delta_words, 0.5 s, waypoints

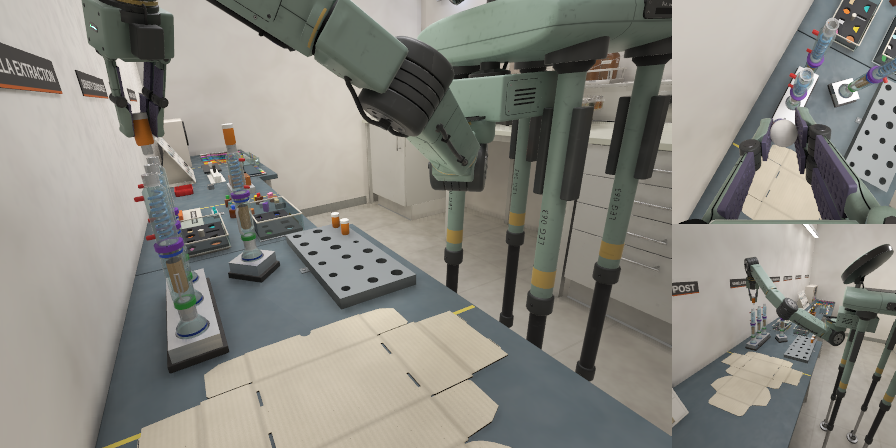R -286 17 520, -33 91 27, 61 -1 79, 23. Base. Camera 1200, -3 36 93, 100 8 0

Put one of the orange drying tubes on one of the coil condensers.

R left 5 down 21 near 4 tipnear 1 ccw 1 close 3 B500500500
